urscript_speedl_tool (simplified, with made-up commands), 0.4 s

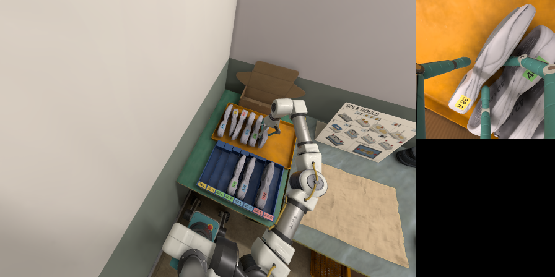R 375 836 443, 7 100 3, -94 6 35, 57, tips 0 -35 200, 30 18 199, -30 18 200. Base. Camera 904, 0 90 44, 100 1 0

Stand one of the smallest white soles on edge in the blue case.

speedl(in_tool([0.002, -0.003, 0.006, 0.00, 0.00, 0.00]), a=5)
rq_move(204)
set_thumb([0.000, 0.014, -0.002])
set_index([-0.015, -0.007, -0.002])
set_middle([0.013, -0.006, -0.002])
set_base([0.000, 0.000, 0.000])
